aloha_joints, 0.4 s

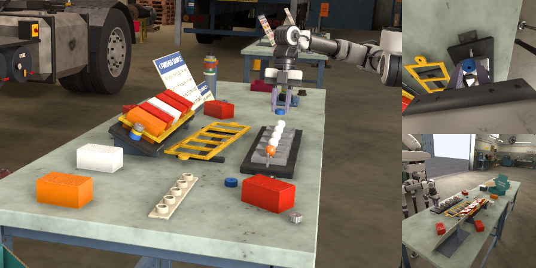R joints 87 86 -78 132 -78 94 137, 568 -97 84, 0 18 -98, -100 2 0, 29. Torso joints 627. Base. Camera 464 1582 427, 20 -95 -25, -98 -21 4
[1.526, 1.503, -1.366, 2.300, -1.362, 1.640, 2.388, 0.26, 0.627, 0.000, 0.000, 0.000]

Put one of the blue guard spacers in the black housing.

[1.569, 1.495, -1.360, 2.314, -1.354, 1.657, 2.352, 0.23, 0.623, 0.000, 0.000, 0.000]
